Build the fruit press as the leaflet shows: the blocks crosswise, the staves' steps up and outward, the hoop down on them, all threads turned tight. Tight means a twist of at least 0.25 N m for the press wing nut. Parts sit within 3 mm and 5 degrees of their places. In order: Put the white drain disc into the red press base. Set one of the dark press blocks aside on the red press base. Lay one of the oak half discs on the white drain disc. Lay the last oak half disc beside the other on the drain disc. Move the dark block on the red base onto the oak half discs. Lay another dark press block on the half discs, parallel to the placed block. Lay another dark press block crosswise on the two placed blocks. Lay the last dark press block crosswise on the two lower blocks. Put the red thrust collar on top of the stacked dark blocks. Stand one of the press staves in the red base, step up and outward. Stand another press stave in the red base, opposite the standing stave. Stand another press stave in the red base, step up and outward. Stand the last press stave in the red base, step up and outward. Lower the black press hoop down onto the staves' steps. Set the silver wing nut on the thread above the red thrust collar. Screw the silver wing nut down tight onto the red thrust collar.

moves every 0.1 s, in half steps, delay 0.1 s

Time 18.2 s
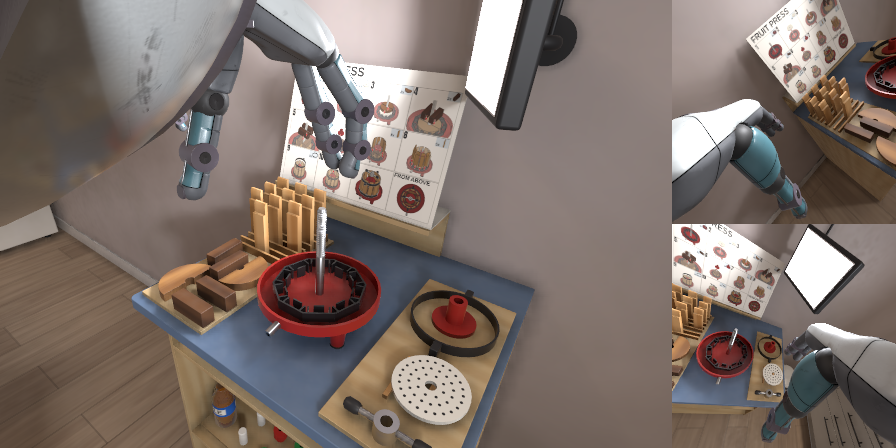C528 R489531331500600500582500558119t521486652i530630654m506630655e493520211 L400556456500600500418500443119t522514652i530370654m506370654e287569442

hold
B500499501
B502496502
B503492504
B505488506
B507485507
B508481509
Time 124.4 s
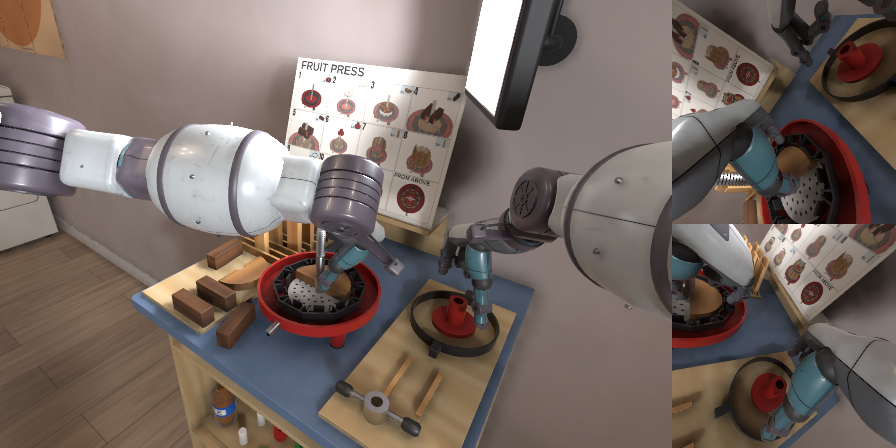C528 R560604383500600499482501598085t521487652i522630653m508554593e567513250 L507602391464590524446501416040t522484653i522401655m509446593e397549374

Le497560459
Le500558459
L501502499e502556456
Le504556455
Le506554452
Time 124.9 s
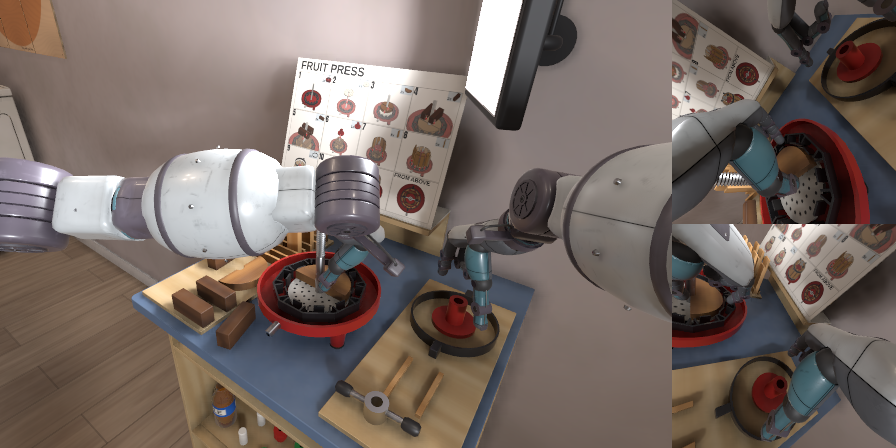C528 R560603383500600500482500598085t521487652i522630653m508554593e567513250 L507601391464590524446501416040t522484653i522401655m509446593e397564362

Le506554449
L500498500e510550447
Le513546444
Le514546443
L500490497e516536450
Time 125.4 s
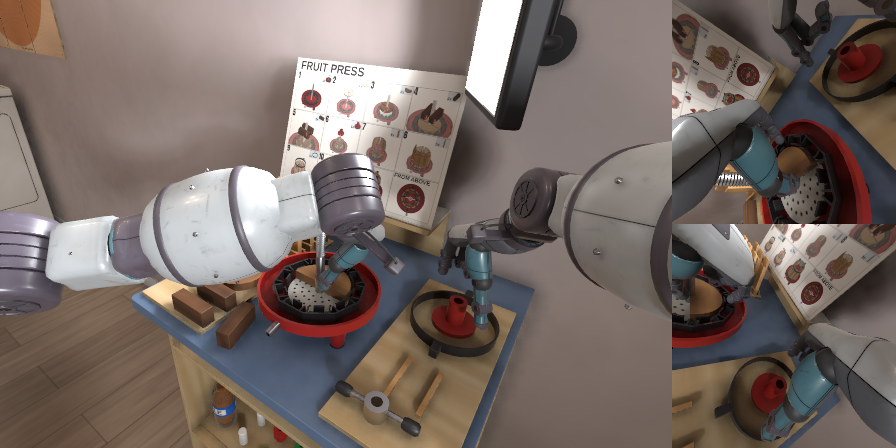C528 R560604383500600499482501598085t521487652i522630653m508554593e567513250 L507602391464590523446500416040t522484653i522401655m509446593e400578348

L501478493e513520471
L499464469501510499500
L490464434500522500500
L474464416501536501500
L459466414499548501500
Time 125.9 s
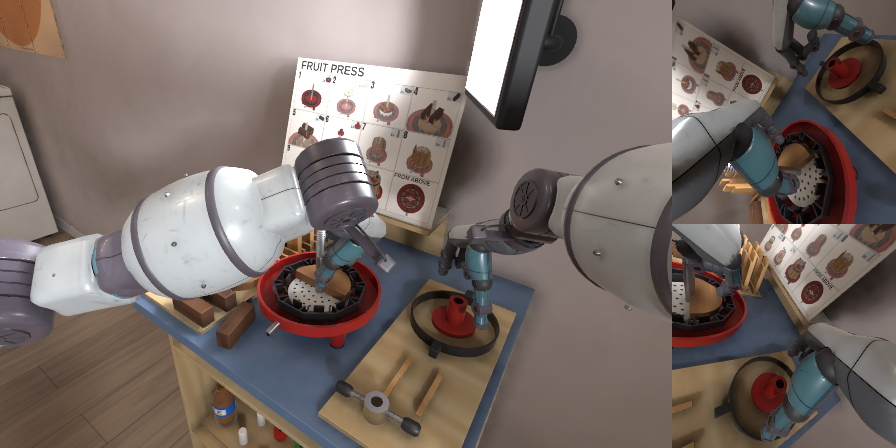C528 R560604383500600499482501598085t521487652i522630653m508554593e567513250 L503592378470590531430502428040t522484653i522401655m509446593e396582343

L442480436499554501500
L432490465499556501500e375488530
L421504495496558502500e356470539
L413510518496558502500
L407518537496556502500e339460519
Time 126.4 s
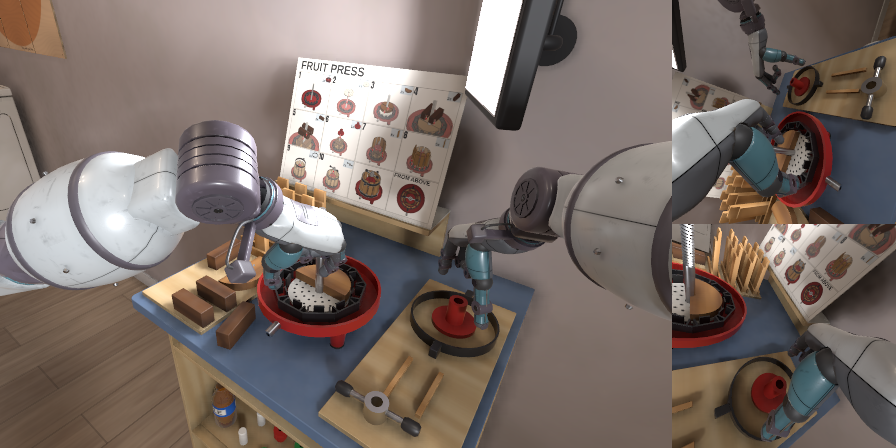C528 R560604383500600499482501598085t521487652i522630653m508554593e567513250 L487591373487590541405500469040t522484653i522401655m509446593e362578351

L404520548496554502500e343450508
L405524554494554500500e345424518
L405522559496554499500
L411532565497554500500
L424536574497552500500
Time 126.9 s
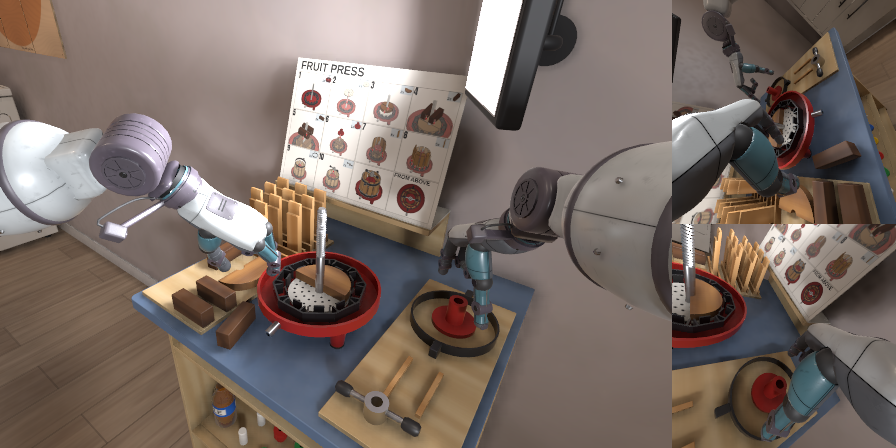C528 R560604383500600499482501598085t521487652i522630653m508554593e567513250 L463597387507591542402499519040t522484653i522401655m509446593e323557356

L447542582496548499500
L477548585496540499500
L500548574497530500500
L511534550499518501500
L510518528500508500500
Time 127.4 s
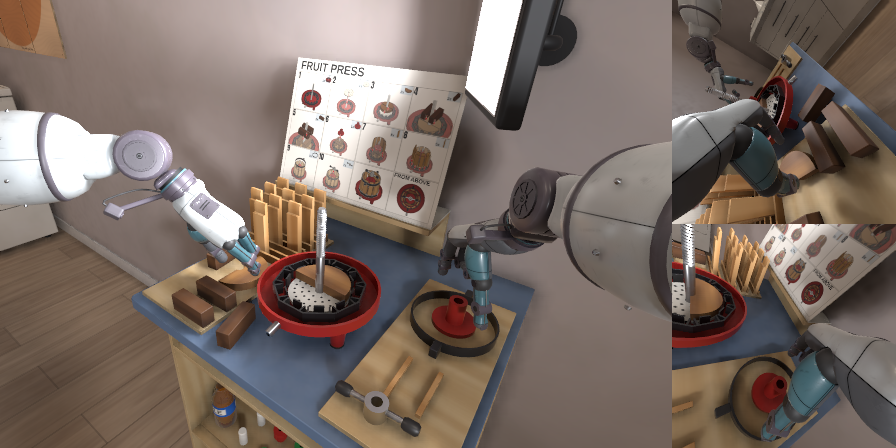C528 R560604383500600499482501598085t521487652i522630653m508554593e567513250 L458609406521591535414500551040t522484653i522401655m509446593e322548362

L503506511
L500502500
hold
hold
hold
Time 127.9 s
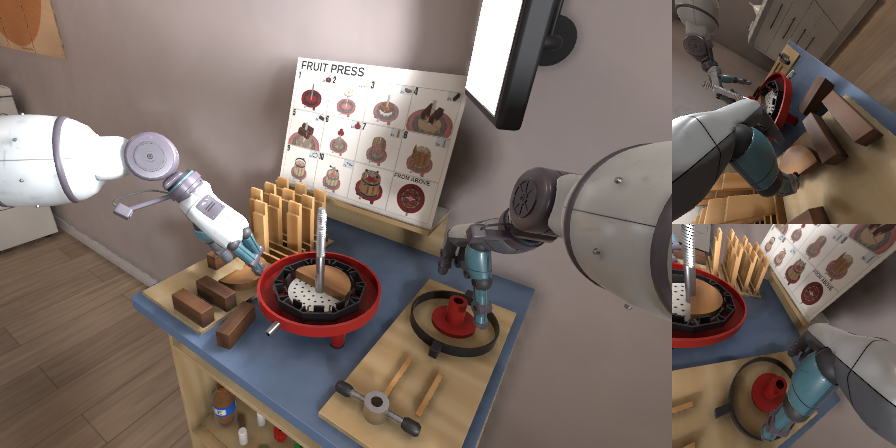C528 R560604383500600499482501598085t521487652i522630653m508554593e567513250 L458610407521591535414500551040t522484653i522401655m509446593e323549362

hold
hold
hold
hold
hold
hold
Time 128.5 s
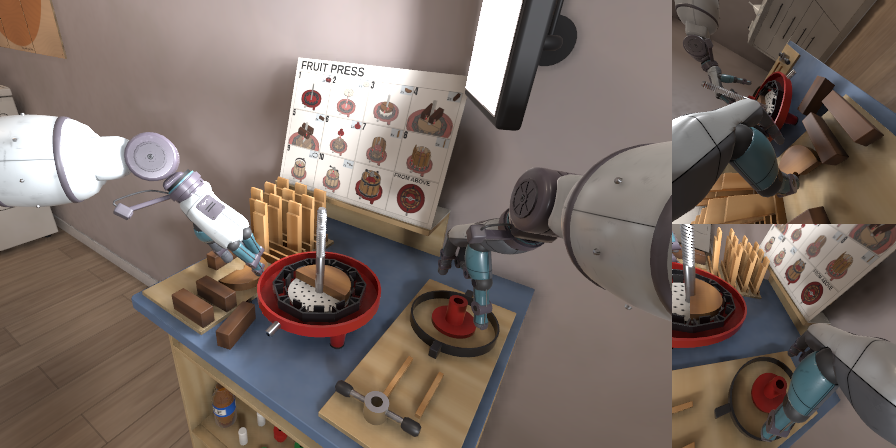C528 R560604383500600499482501598085t521487652i522630653m508554593e567513250 L458610407521591535414500551040t522484653i522401655m509446593e323549362

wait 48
Rt500496499i501504498m500501504
Rt499487494i503515492m498514525
Rt499479488i506524485m497552546
Rt501476482i506522483m497583537
Rt501483485m500588510
Rt498490490i503508491
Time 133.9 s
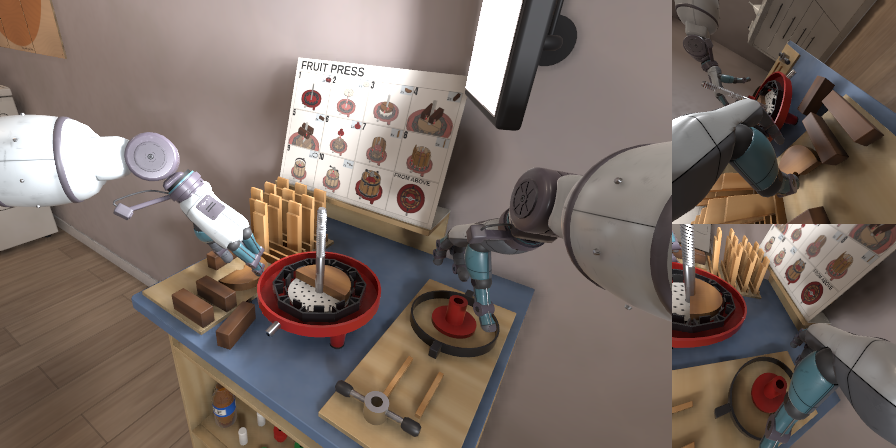C528 R560604383500600499482501598119t522459635i528655635m505635640e567513250 L458610407521591535414500551040t522484653i522401655m509446593e323549362

Rt500496495m501524491
Rm500508496
L500502500
L500512500499500501500
L500526497
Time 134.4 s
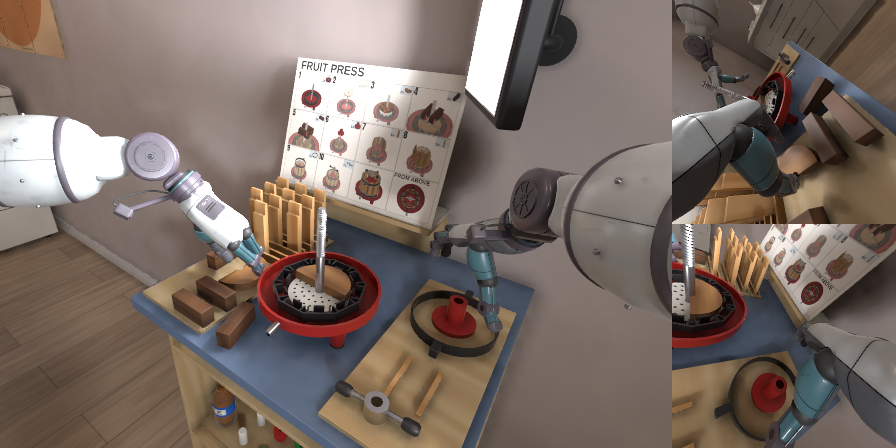C528 R560604383500600499482501598119t522456630i530659630m506660631e567513250 L458610407521591535414500551040t522484653i522401655m509446593e324549362

L500532497500498500500
L500530497t500498500i500501500
L500518500t500495500i500505500
hold
Lt500496500i500505500
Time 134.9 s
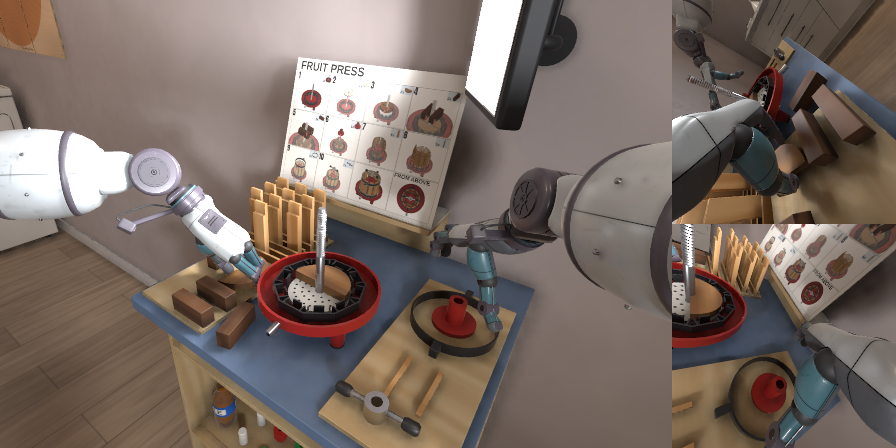C528 R560604383500600499482501598119t522456630i530659630m506660631e567513250 L458617407520591535414500550035t522480653i522405655m509446593e324552361

Lt499496500i500505500
Lt500499500i500502500
Lt501493499i501507499m500500498
Lt501486498i501513498m500501496
Lt501484497i502515497
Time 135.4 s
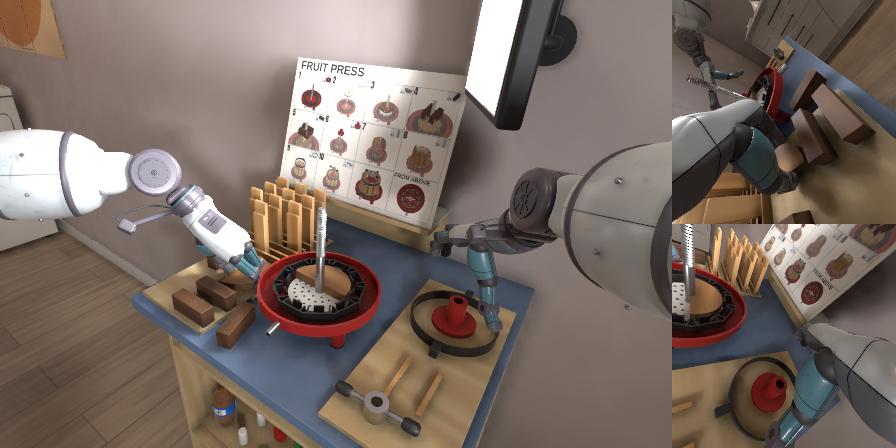C528 R560604383500600499482501598119t522456630i530659630m506660631e567513250 L458617407520591535414500550032t522478653i522407654m509446591e324552361

Lt500483497i502517497m500500496
Rt500502501i500499502m500499502 L500498500m500500496
Rt500505504i500496505m500495505 L500486497499504499500m500500496
Rt500508508i500492508m500492508 L497472494499510499500m500500496
Rt500510509i500490509m500490509 L494462489500524500500
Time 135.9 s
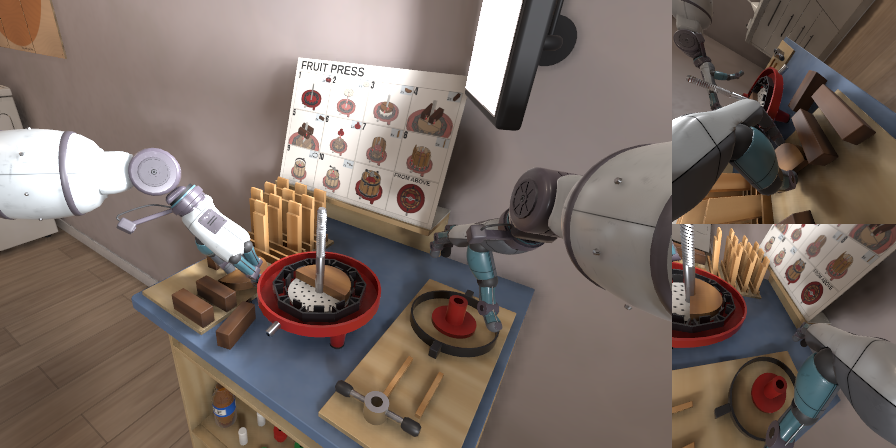C528 R560604383500600499482501598119t522460634i530655635m506656636e567513250 L458614406522592534415501553031t522478653i522407654m509446584e324550362

Rt500512509i500489509m500489509 L491456481500538500500m500500496
Rt500511508i500489509m500489509 L489452476499548501500
Rt500507505i500489508m500489508 L490450472499554501500
Rt500504502i500489507m500489507 L496448469499558501500m500499498
Rt500502501i500489507m500489507 L503450467499558501500
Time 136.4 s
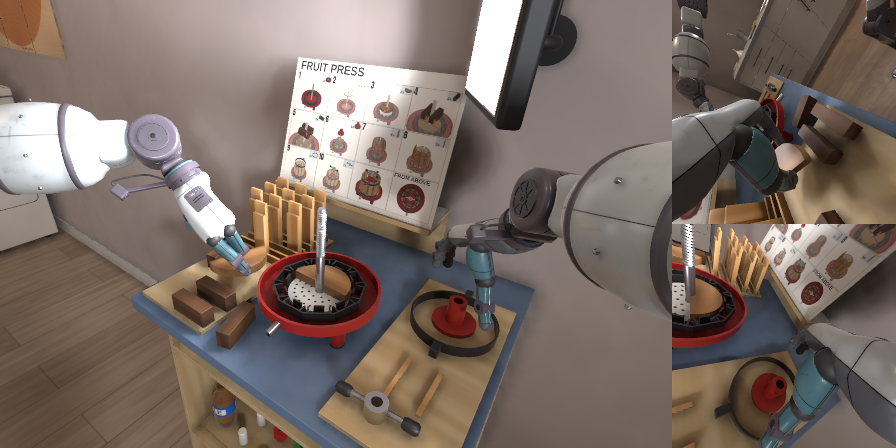C528 R560604383500600499482501598119t522474645i530640648m506640649e567513250 L456602400533591523442500581031t522478653i522407654m509446580e326546366

Rt500502501i500489505m500489504 L517452461499558501500
Rt500505503i500489504m500489502 L529456456499558501500
Rt500507504i500489502m500489501 L546464455499558501500
Rt500510505i500492501m500490501 L560476458499558501500
Rt500510504i500492500m500490500 L571490464500558503500
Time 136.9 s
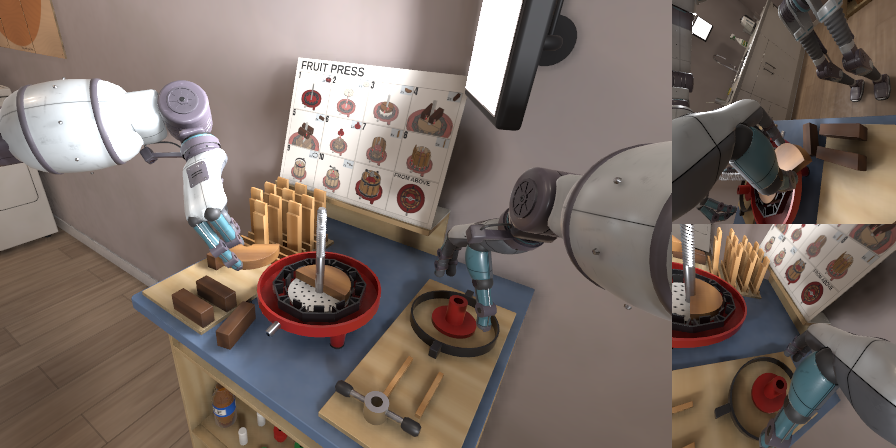C528 R560604383500600499482501598119t522481649i530622655m506623654e567513250 L464591388541591503492501600031t522478653i522407654m509445579e345547373

Rt500511503i500492500m500489500 L575498474500556503500
Rt500509502i500490500m500489500 L577506484499556501500
Rt500508501i500490500m500489500 L576512488500554500500e628480523
Rt500509500i500490500m500489500 L566522498501544501500e604466522
Rt500510500i500490500m500495500 L553530508501530501500e581464518
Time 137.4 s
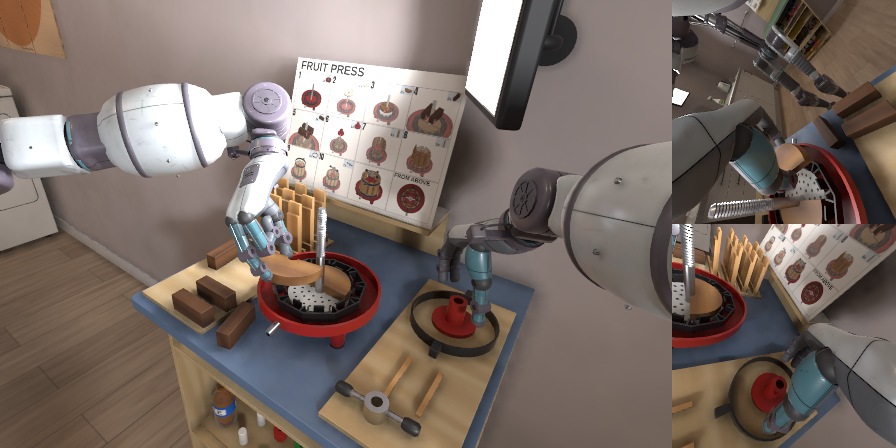C528 R560604383500600499482501598090t522496653i530607655m506606655e567513250 L483592381537591481542501591031t522478653i522407654m509445579e378545379

Rt500510500i500495500m500495500 L532534510501516501500e550472510
Rt500510500i500495500 L516526512e524482506
Rt500511500 L505514510
Rt500501500i500499500
Rt500503500i500496500m500497500
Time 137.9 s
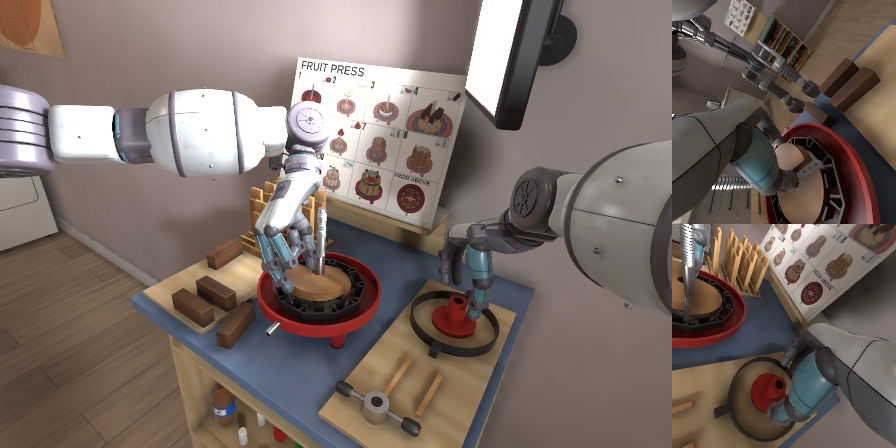C528 R560604383500600499482501598066t522512653i530598655m506599655e567513250 L489599384534592478552501586031t522477653i522407654m509445579e386541380

Rt500501500i500499500m499499500
Rt500505500i500501500
Rt500505500i500502500m500501500
Rt500505500i500497500m500499500 L502502504499502499500
Rt500501500i500500499m500501500 L503506508498506496500
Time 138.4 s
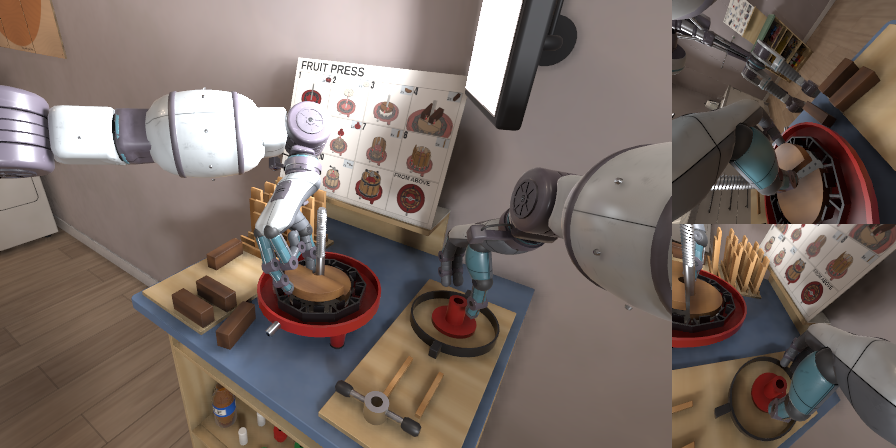C528 R560604383500600499482501598061t522516653i530598655m506598655e567513250 L489599384534592478552501586031t522477653i522407654m509445579e386541380

Rt500501500i500501500 L505512507498508496500
Ri500502500m500501500 L503514506499506499500
L502512504
L501506501500498500500
L500502500501496499500
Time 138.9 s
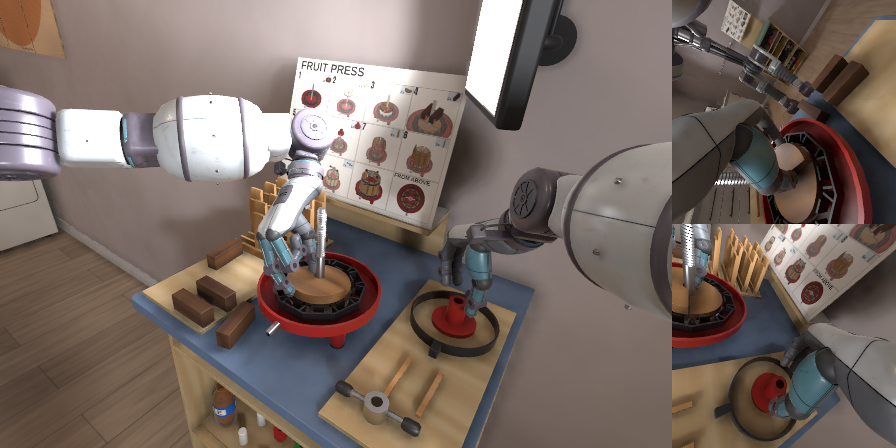C528 R560604383500600499482501598060t522518653i530598655m506599655e567513250 L490601385535590475555501583031t521477653i522407654m509445579e388542379

L499502499500496500500
L500502497500496500500
L501502499500496500500t502487498i502514498m500499500
Lt501495500i501505500
Lt500501500i500499500m500501500
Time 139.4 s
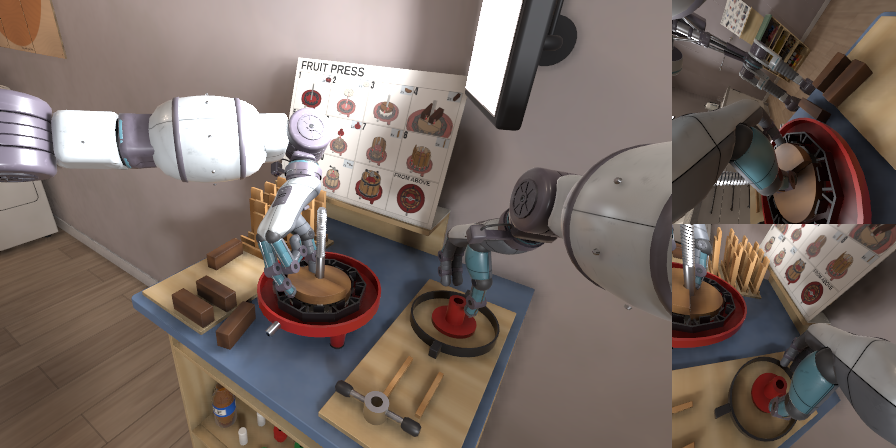C528 R560604383500600499482501598060t522518653i530598655m506599655e567513250 L490601385536590478552500585032t521478653i522407655m509444579e386542379

Lm500501500
Lt500501500
Li500500499
Lt501503500i500499500
hold
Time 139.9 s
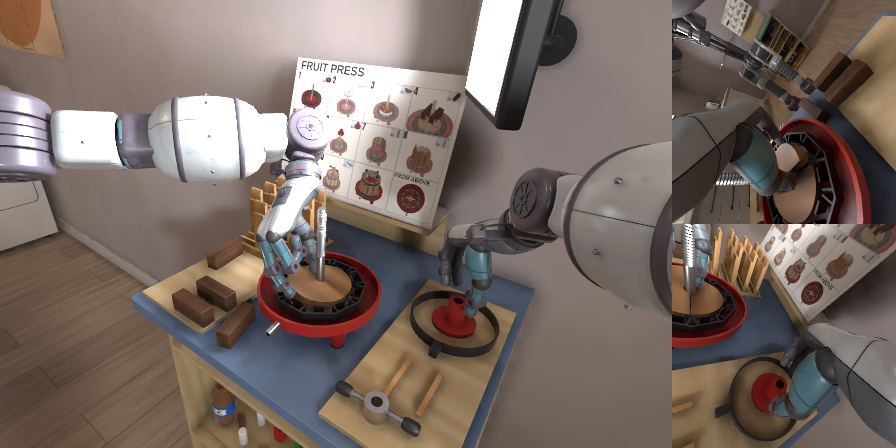C528 R560604383500600499482501598060t522518653i530598655m506599655e567513250 L490601385536590477552500585034t520479653i522405654m509445579e386542379

L500500500t501503500
L499486499499498501500
L496472496499494501500t501499500i500501500m500500514
L483468489500480500500t500494500i500505500
L466476477501462501500t500491500i500508500
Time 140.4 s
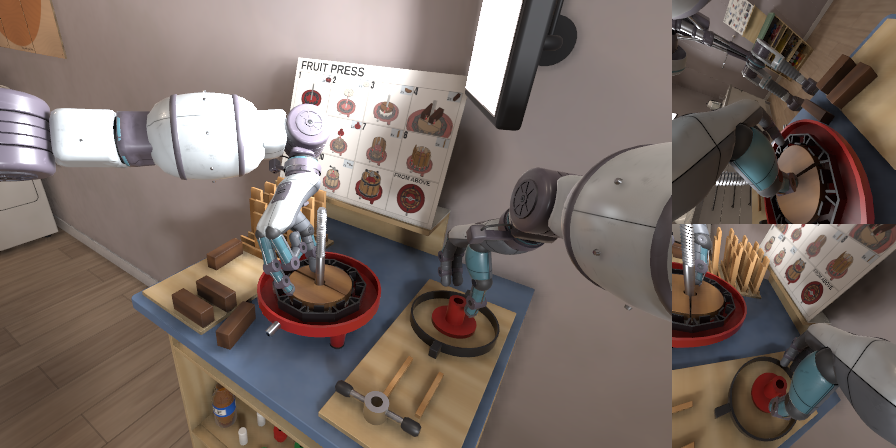C528 R560604383500600499482500598060t522518653i530598655m506599655e567513250 L489597384537591480546501589034t521480653i522406655m509446590e382542380

L455486472500450503500t500489500i501510500e391508495
L452492470500444503500t500498500i500503500e384506491
L456502471499442501500t500502500e385506484
L459512471499442501500t500501500i500502500
L461514475497442503500t500497500
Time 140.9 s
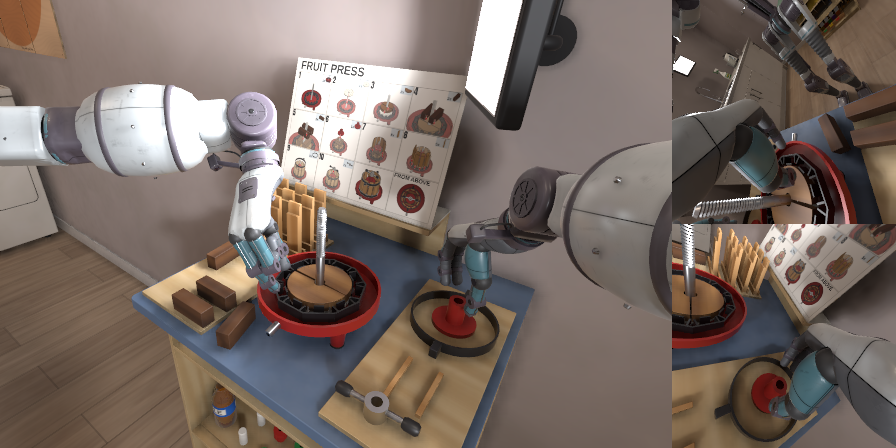C528 R560604383500600499482501598060t522518653i530598655m506599655e567513250 L479596378539592499502500600025t521474653i522412655m509445593e353543377

L462518473496442502500t500495500
L465520476497442500500t500499500i500501500
L466520477497442500500t501495499i501506499m500500499
L469522480497442500500t500501500i500501500m499500500
L472524480499442501500t500500501
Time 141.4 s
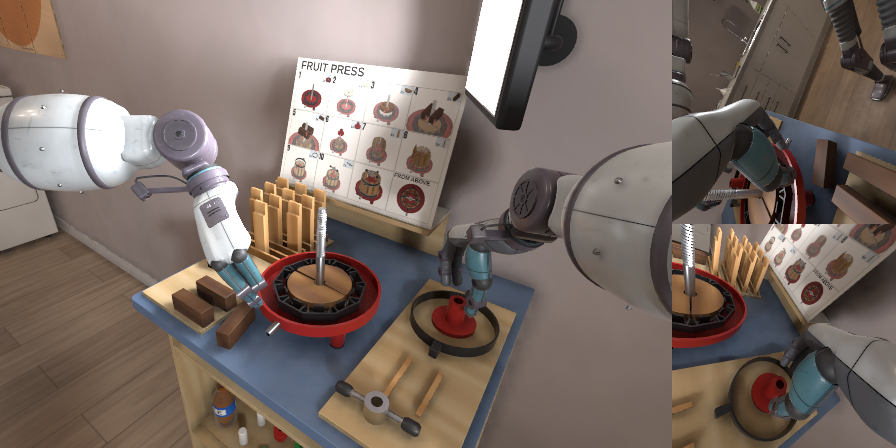C528 R560604383500600499482500598060t522518653i530598655m506599655e567513250 L469601373531593517450501586017t522469653i523418654m509445592e330542370

L474522481497442503500t500495499i500504499m500500498
L477524484496442502500t500499500i500499500m501500500
L479524484497444500500m500500501
L482522487500450500500t500502501
L488516492500462500500
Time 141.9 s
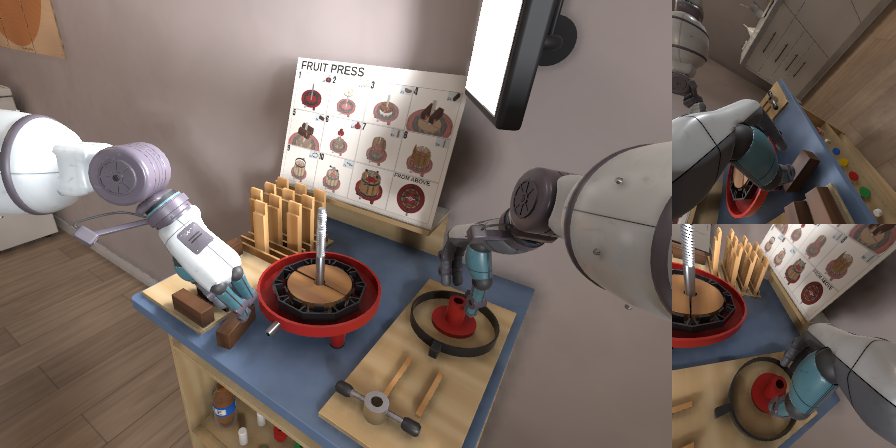C528 R560604383500600499482501598060t522518653i530598655m506599655e567513250 L462607369516595528413501549017t521468653i523417654m509445593e319543364

L494512495500476500500
L497506497500488500500
hold
hold
L503514500500498500500
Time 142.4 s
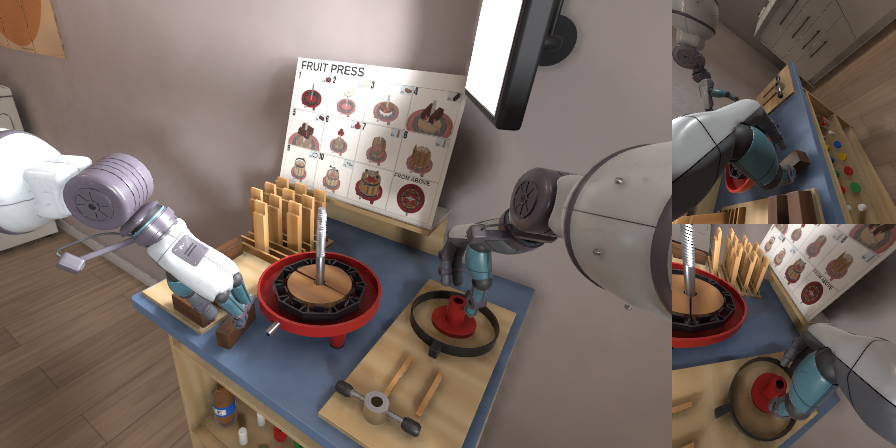C528 R560604383500600499482501598060t522518653i530598655m506599655e567513250 L460609368511595530406501534018t521469653i523416654m508445593e318546361

L504526501
L503532500
L500526500t500497500
L500516500t500494500i500503501
Lt500494500
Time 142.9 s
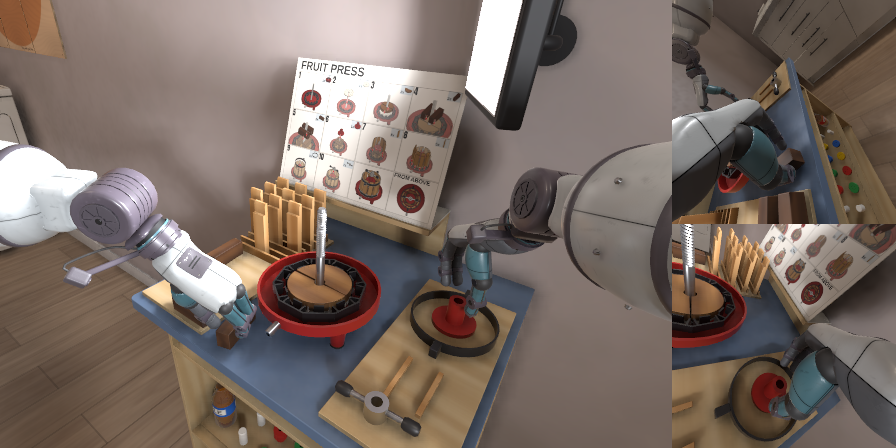C528 R560604383500600499482501598060t522518653i530598655m506599655e567513250 L461615368511595530406500533016t521467653i523416655m508445593e319549360

L500500500t500495500i500505500
Lt500495500i501507500
Lt500495498i501507498m500500499
Lt501490497i502512497m500501496
Lt501487496i502514496
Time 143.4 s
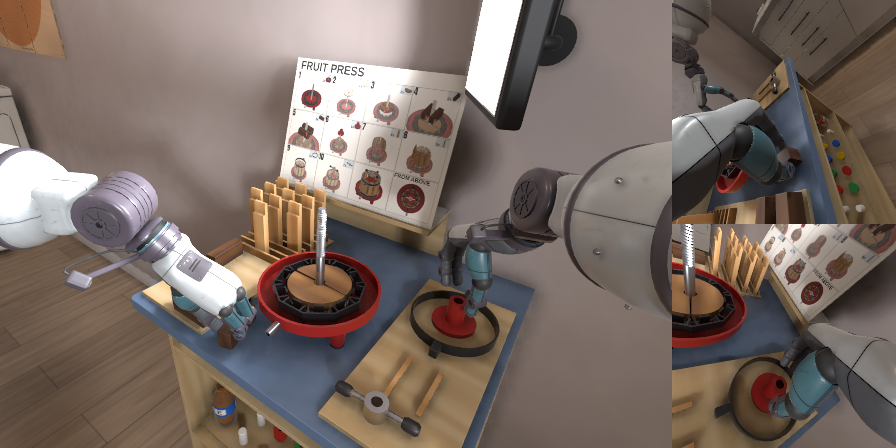C528 R560604383500600499482501598060t522518653i530598655m506599655e567513250 L461615368511595530406501533010t521463653i523421655m508445593e319549360

L500498500t502486496i502513496m500500496
L499484501t502485496i502513496m500500496
L496468507m501500496
L490444523500502500500m500500496
L486426539500504500500
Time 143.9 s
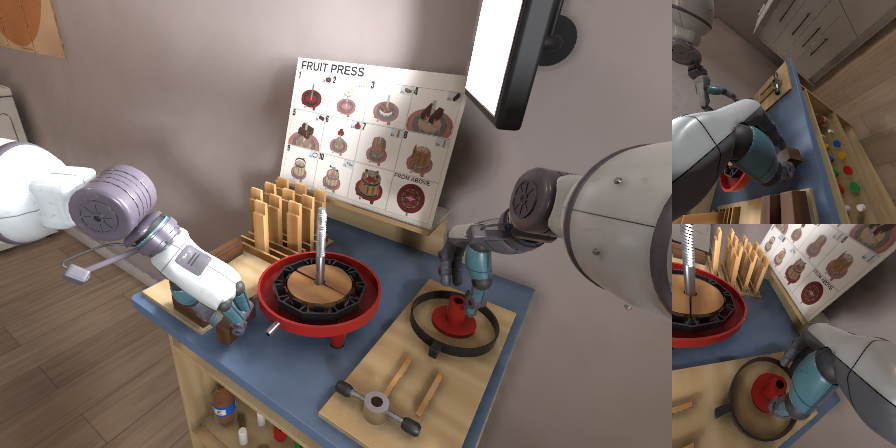C528 R560604383500600499482501598060t522518653i530598655m506599655e567513250 L460611369511595530406501533008t521462653i524421655m509446586e318545362

L491410554500506500500m500500496
L503408559499508501500
L537424561499510501500m500500496e541476538
L570448556500512500500
L598478541500516500500m500499498
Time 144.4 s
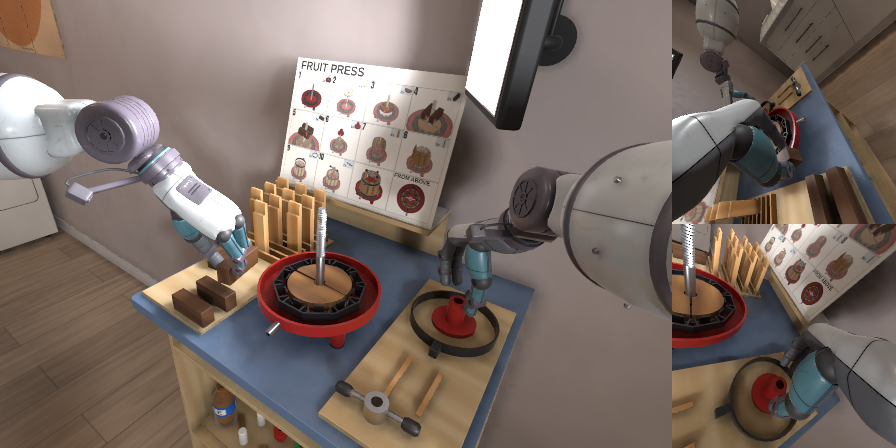C528 R560603383500600499482501598060t522518653i530598655m506599655e567513250 L464589384513595529408501540009t521462653i524421655m509446580e325537370

L606502524500518500500
L592518506501520501500
R500498500 L569522495503520500500
L541524491501514499500
L518526492
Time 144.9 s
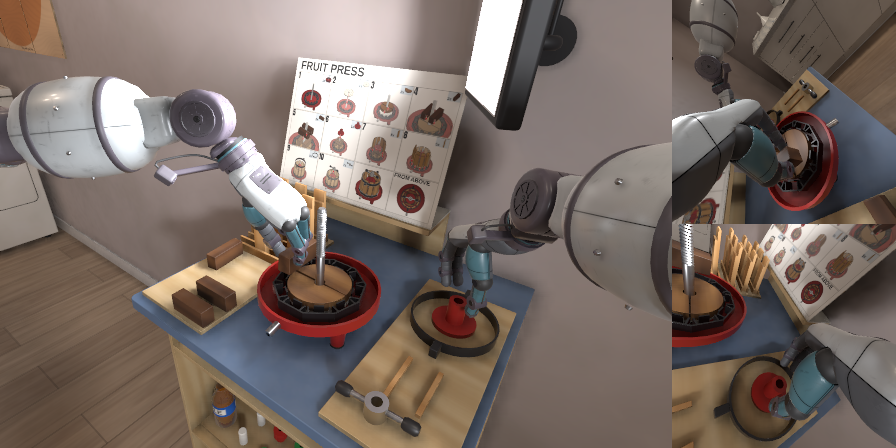C528 R560604383500600499482501598060t522518653i530598655m506599655e567513250 L487591387518595526417500556009t521462653i524421655m509445579e348545375

L507518495
hold
hold
hold
L500504500501500496500
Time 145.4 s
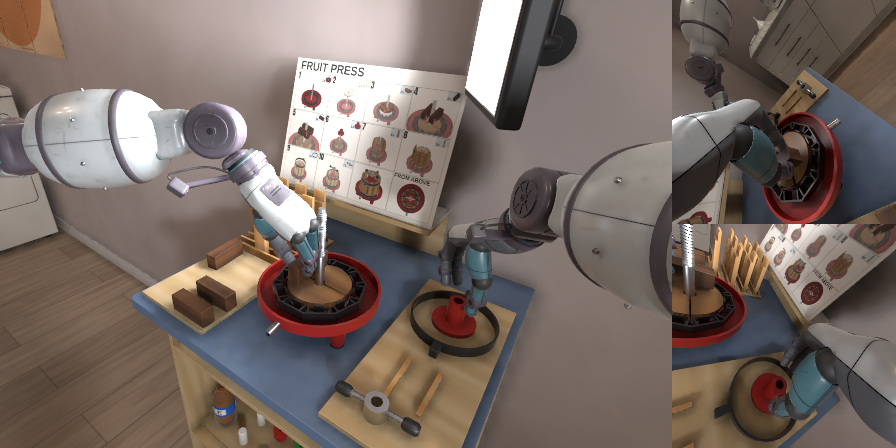C528 R560604383500600499482501598060t522518653i530598655m506599655e567513250 L489594386519595526418501557009t521462653i524421655m509445579e348547374

L500510500503500494500
L500514497503500494500
L501514499t502489497i501510497
L500510500t500496499i500503499
Lt500501500i500499500
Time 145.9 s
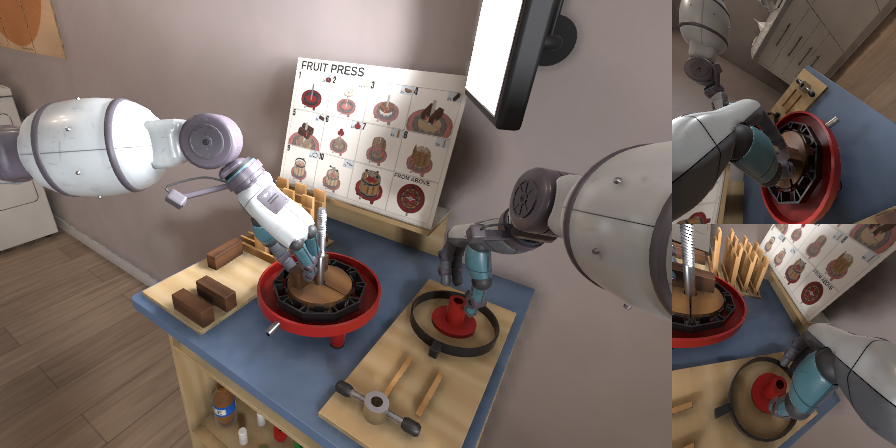C528 R560604383500600499482501598060t522518653i530598655m506599655e567513250 L489597386522594527418503557009t521462653i523421655m509445579e347548373

hold
Lt500501500
Lt500501500i500499500
Lt500503500i500497500
Lt500505500i499495500m500501504
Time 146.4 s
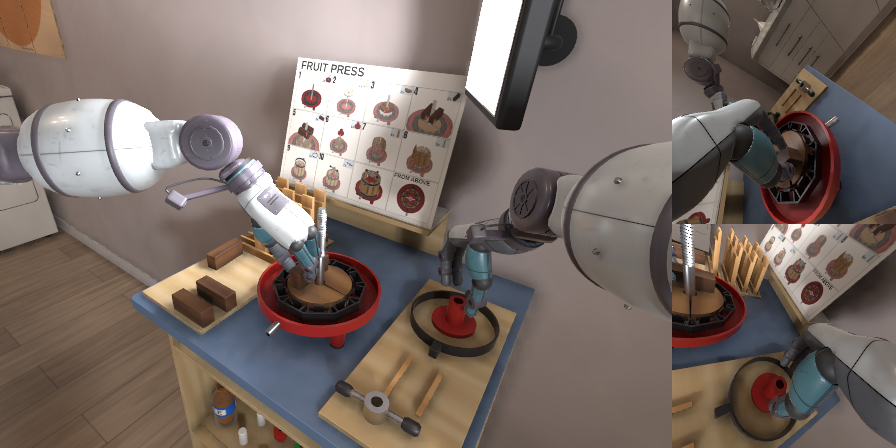C528 R560604383500600499482501598060t522518653i530598655m506599655e567513250 L489597386522594527418503557013t521465653i523418655m509445579e347548373

Li499497500m500501508
Lm500502509
Lm500500504
L500496500m500500503
L500492500m500500503
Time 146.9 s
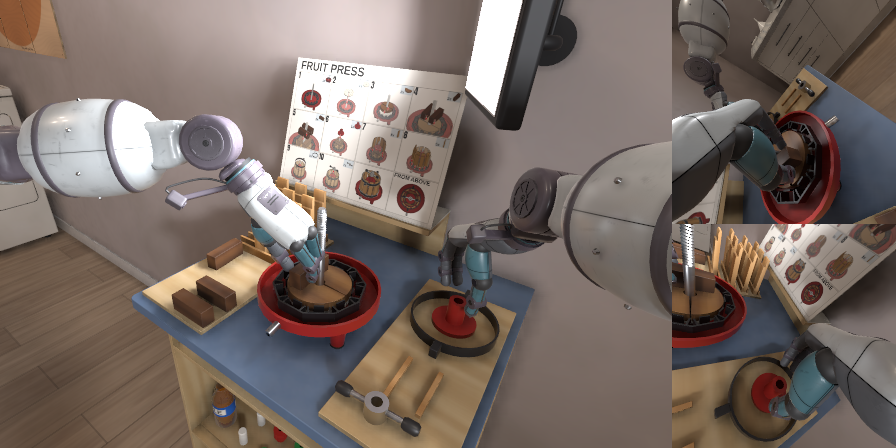C528 R560604383500600499482501598060t522518653i530598655m506599655e567513250 L489597386522594527418503557018t521469653i523415655m509446588e347548373

L499486501m500500503
L496480502i500499500m500500503
L489476501t500504500i499495499
L480476501t500508500i499492499m500499502
L469476504t501511500i499490500
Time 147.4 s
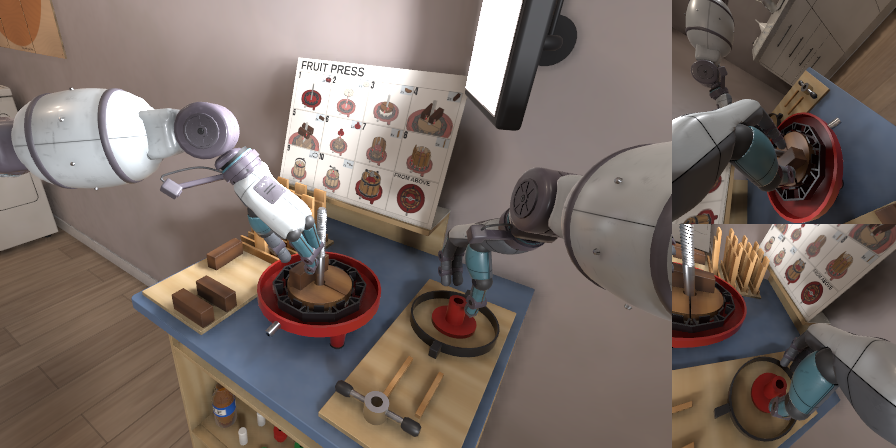C528 R560604383500600499482501598060t522518653i530598655m506599655e567513250 L486591386522594527418503557027t521474653i522409654m509446592e344546373

L459478506t500511500i499490500
L452482508t500511500i499489500
L448488507t500511500i500489500
L447494508501500501500t500512500i500489500
L445502507t500512500i500489500
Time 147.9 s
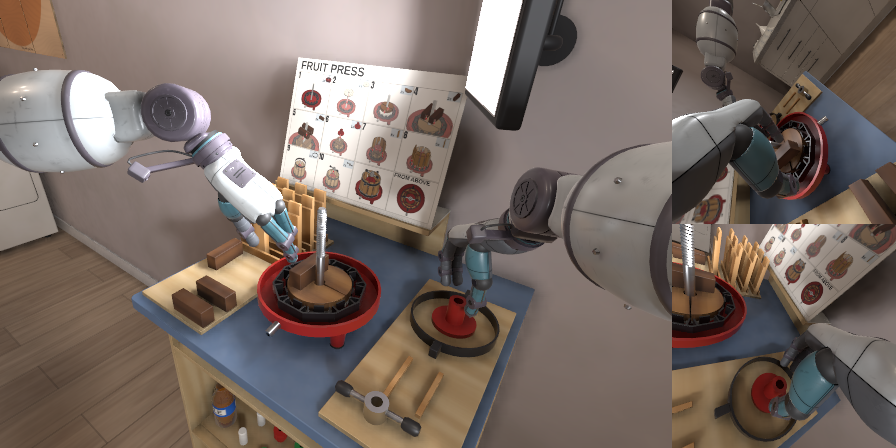C528 R560604383500600499482501598060t522518653i530598655m506599655e567513250 L474588388522594528418502557050t521490653i521393655m509446593e332540372

L448510507t500509500i500492500
L451518506
L452526508500500503500
L455532508
L459536506
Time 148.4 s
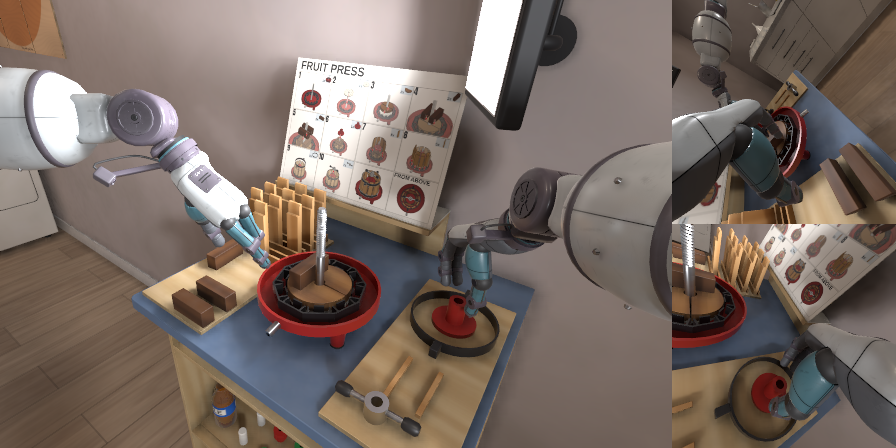C528 R560604383500600499482501598060t522518653i530598655m506599655e567513250 L459594390521594529418501557063t521499653i521385655m509446593e320535369

L462538506
L466538507e476488491
L471538506
L476534505
L480530504
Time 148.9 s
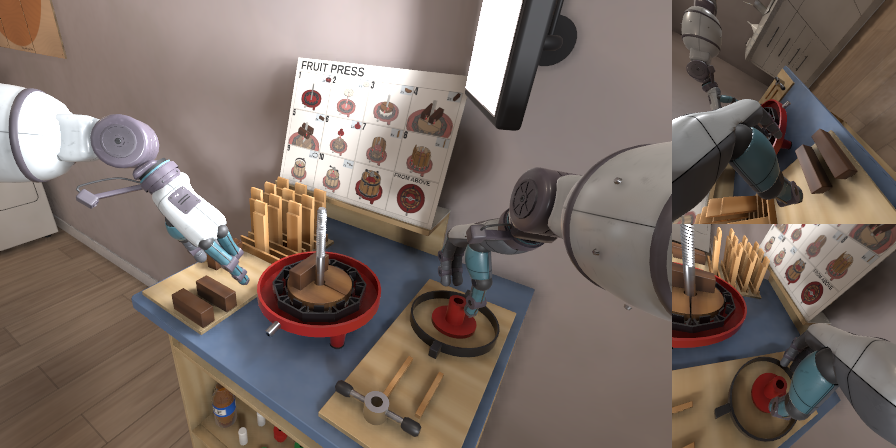C528 R560604383500600499482501598060t522518653i530598655m506599655e567513250 L451603392521594529417501556063t521499653i521385655m509446593e314533366

L485524502501502501500
L489516501
L493510502500500500500
L496508502
hold
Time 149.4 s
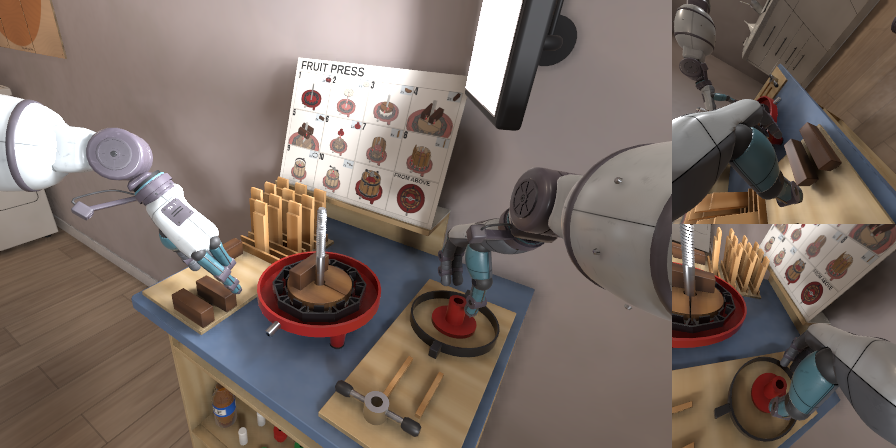C528 R560604383500600499482501598060t522518653i530598655m506599655e567513250 L449607392521594529418501557063t521499653i521385655m509446593e312533365

L499502499
hold
L500500500
L500502500
L500512500
L500524500
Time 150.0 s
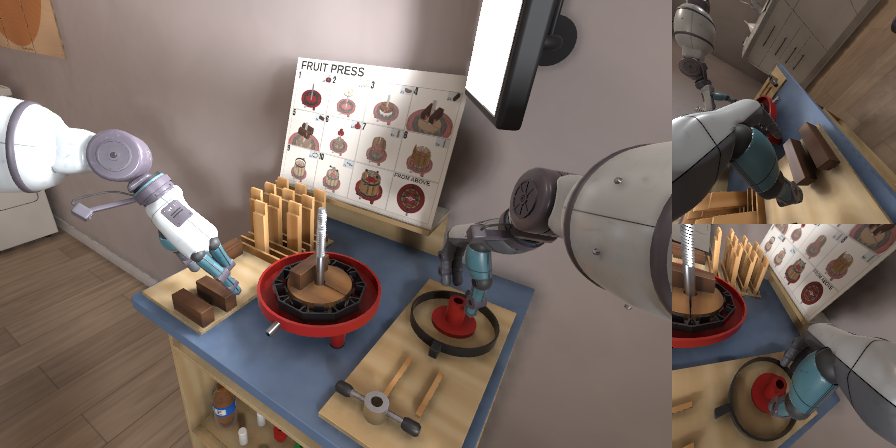C528 R560604383500600499482501598060t522518653i530598655m506599655e567513250 L448608392520594529418500557063t521499653i521385655m509446593e312534364

L500530500
L501528501500502500500t500498500i500501500
L501518501t500495500i500505500
L500506500t500491500i500508500
Lt500495500i500505500
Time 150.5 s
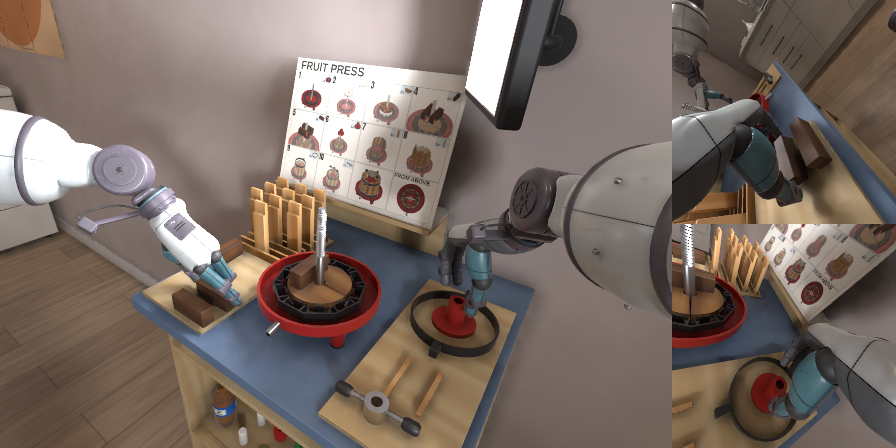C528 R560604383500600499482501598060t522518653i530598655m506599655e567513250 L449614392521594528418501558056t521494653i521390655m509446593e313536364

Lt500496500i500504500
hold
Lt500491500i501509500m500500497
Lt501485500i502515500m500501496
L500498500t501485500i502515500m500500496
L503484497500498500500t501483500i501517500m500500496
